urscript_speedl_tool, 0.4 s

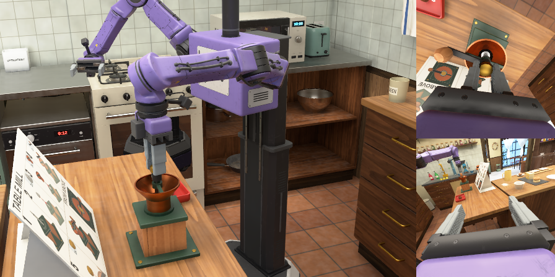R -476 408 1769, 7 7 -99, -100 -1 -7, 94. L -127 439 961, 0 100 0, 48 0 -87, 28. Base. Camera 650, -1 36 93, 100 2 0

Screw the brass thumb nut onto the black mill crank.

speedl(in_tool([0.000, 0.000, 0.000, 0.00, 0.00, 0.00]), a=5) # right
rq_move(0) # right
speedl(in_tool([0.000, 0.000, 0.000, 0.01, 0.00, 2.10]), a=5) # left
rq_move(254) # left
set_base([0.000, 0.000, 0.000])
